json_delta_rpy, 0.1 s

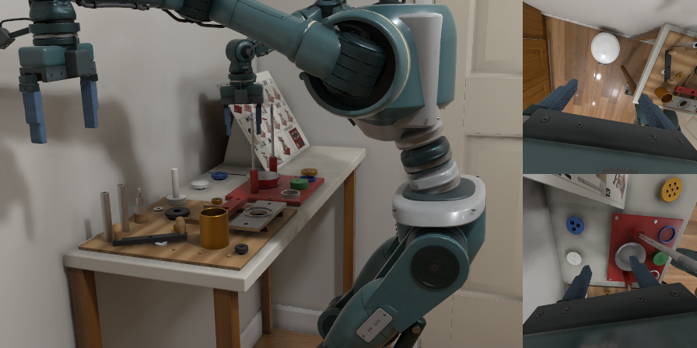R 444 -226 156, -1 0 -100, -95 -31 1, 68. L 421 509 301, 0 0 -100, 0 -100 0, 110. Base. Camera -170 1225 455, 35 -90 -26, -93 -36 -3

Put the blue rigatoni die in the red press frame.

{"right": {"position": {"x": 16.9, "y": -6.0, "z": -13.7}, "rotation": {"roll": 0.0, "pitch": 0.0, "yaw": -2.9}}}
